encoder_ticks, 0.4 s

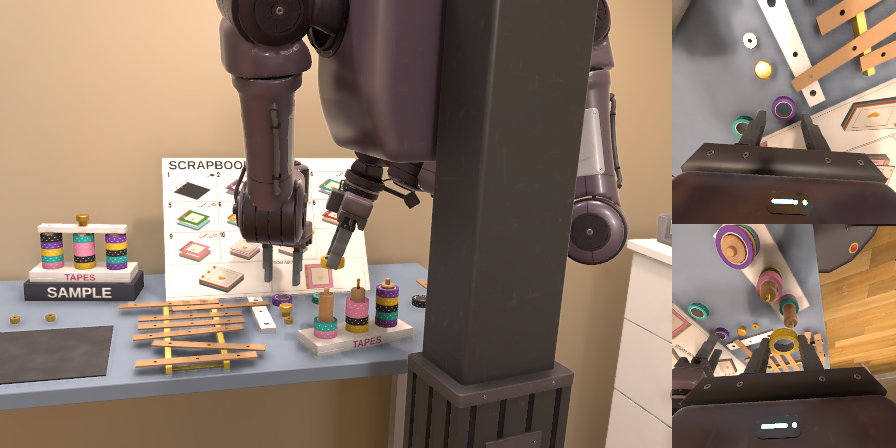R joints -19 6 -41 127 10 -91 -38, 296 24 159, 13 30 -94, -92 40 0, 40. L joints 18 -8 -24 73 14 -91 -31, 512 40 56, 0 0 -100, 67 74 0, 50. Torso joints 831. Base. Camera -691 471 472, 89 -40 -23, -41 -91 4
1827,2112,1586,3493,2163,1009,1618,40,2247,1960,1775,2875,2210,1008,1694,50,831,0,0,2048

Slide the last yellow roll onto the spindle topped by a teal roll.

1807,2105,1579,3455,2156,1062,1606,36,2247,1960,1776,2875,2210,1009,1694,50,831,0,0,2048
